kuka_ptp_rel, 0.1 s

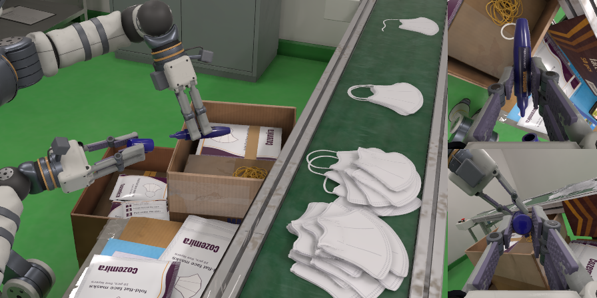R joints 88 21 91 136 -34 66 101, 396 112 210, 72 67 14, 67 -64 -38, 25. L joints 132 57 107 114 87 93 104, 482 226 211, 40 -9 -91, 66 -66 36, 22. Torso joints 279. Camera 876 -723 804, -28 80 -53, 94 34 2

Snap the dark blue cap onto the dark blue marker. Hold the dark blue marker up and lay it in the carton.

R: PTP_REL {A1 -1.82, A2 -1.52, A3 0.11, A4 -2.35, A5 -4.41, A6 -0.26, A7 2.60}
R: GRIP(0.0)
L: PTP_REL {A1 0.17, A2 -0.30, A3 -0.04, A4 0.60, A5 -0.07, A6 0.19, A7 2.98}
L: GRIP(0.9)
